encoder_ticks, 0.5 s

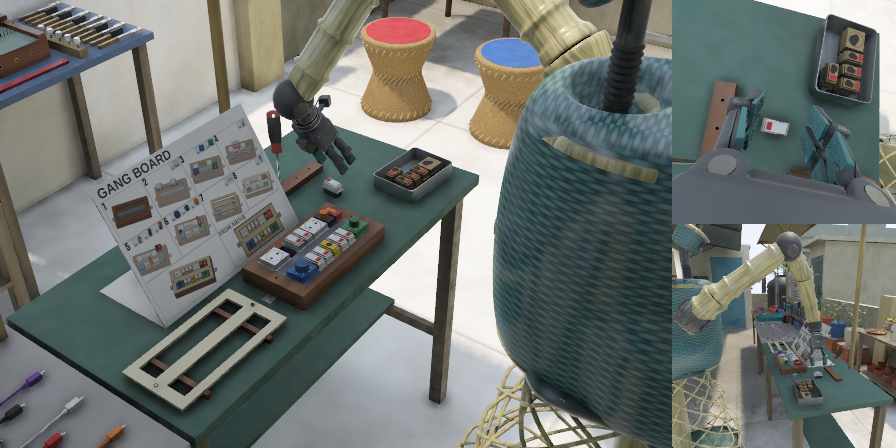R joints 129 15 18 107 -65 -62 -21, 688 -298 900, -14 -50 -85, -96 27 0, 58. Torso joints 641. Base. Camera -111 1146 1905, 39 -71 -59, -88 -47 -2
3520,2224,2250,3260,1310,1342,1810,58,641,0,0,2048

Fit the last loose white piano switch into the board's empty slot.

3509,2216,2250,3259,1295,1346,1804,58,641,0,0,2048
